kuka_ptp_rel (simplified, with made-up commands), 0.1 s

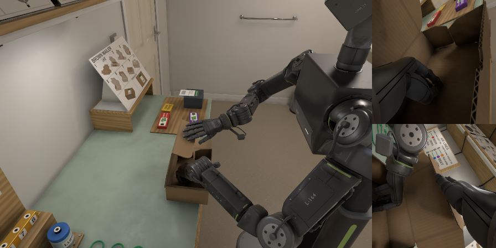R joints 27 44 -63 132 -16 -54 37, 463 -60 1016, 67 1 -74, 55 66 50, 24, tips 47 87 63, 24 121 81, 6 127 88, -15 122 82, -34 103 71. L joints 26 22 -48 93 41 -54 -1, 487 4 863, -3 -15 -99, -70 71 -8, 0, tips 12 -38 100, 21 -41 105, 3 -38 102, -10 -41 101, -23 -44 92. Torso joints 819. Base. Camera 405 683 1599, 11 -82 -56, -99 -13 -1

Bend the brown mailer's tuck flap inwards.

R: PTP_REL {A1 0.86, A2 2.21, A3 0.95, A4 1.50, A5 3.48, A6 1.13, A7 2.00}
R: GRIP(21.3)
L: PTP_REL {A1 0.02, A2 0.02, A3 0.02, A4 0.08, A5 0.01, A6 -0.08, A7 0.04}
